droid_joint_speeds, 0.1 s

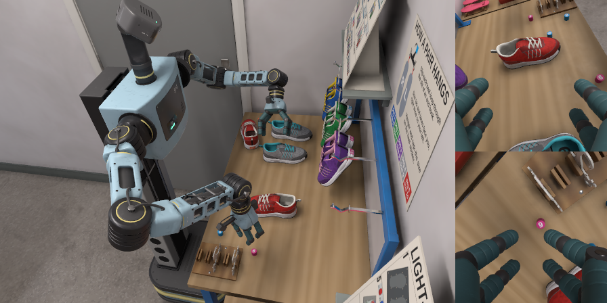R joints 94 67 -115 122 74 -69 -82, 408 -261 932, 10 -2 -100, -76 64 -9, 25, tips 19 -20 131, 19 21 131, -19 21 131, -19 -21 131. L joints 11 47 -11 108 95 -83 10, 430 184 990, 3 -75 -66, -97 15 -22, 88, tips 18 52 131, 19 -52 131, -19 -52 131, -19 52 131. Torso joints 769. Base. Camera 581 -820 1835, -25 70 -67, 97 23 -12

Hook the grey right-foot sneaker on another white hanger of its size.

[0.00, 0.06, -0.01, 0.02, 0.09, -0.04, -0.48, 0.77, 0.000, 0.000, 0.000, 0.000, 0.000, 0.000, 0.000, 0.000, 0.000, 0.000, 0.000, 0.000, 0.18, 0.11, -0.18, -0.01, -0.24, -0.11, 1.31, 0.21, 0.000, 0.000, 0.000, 0.000, 0.000, 0.000, 0.000, 0.000, 0.000, 0.000, 0.000, 0.000, 0.000, 0.000, 0.000, 0.00]
